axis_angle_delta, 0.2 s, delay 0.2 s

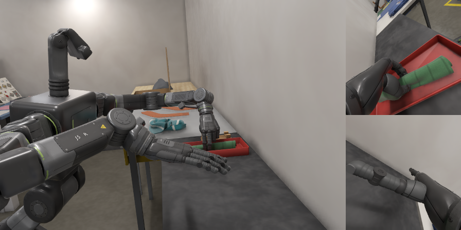R 503 -260 942, 30 1 -95, 95 1 30, 96, tips 122 2 29, 26 144 97, 5 145 109, -17 138 105, -40 123 85. L 530 230 848, 0 0 -100, -17 98 0, 23, tips 16 -24 125, 24 -61 126, 7 -63 126, -10 -43 56, -22 -42 51. Base. Camera 571 -887 1269, -15 96 -24, 99 13 -9

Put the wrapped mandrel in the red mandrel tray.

right position: 0.0 0.0 0.0; rotation: 0.98 -0.18 -0.09 0.1; thumb: 0.0 0.0 0.0; index: 0.0 0.0 0.0; middle: 0.0 0.0 0.0; ring: 0.0 0.0 0.0; little: 0.0 0.0 0.0
left position: 0.0 0.4 -0.4; rotation: 0.73 -0.63 0.27 0.1; gripper: 0.8; thumb: 0.3 -3.7 -1.4; index: -0.3 1.8 -0.7; middle: -0.2 1.7 -0.8; ring: 0.0 0.0 0.0; little: 0.0 0.0 0.0
base: 0.0 0.0 0.0
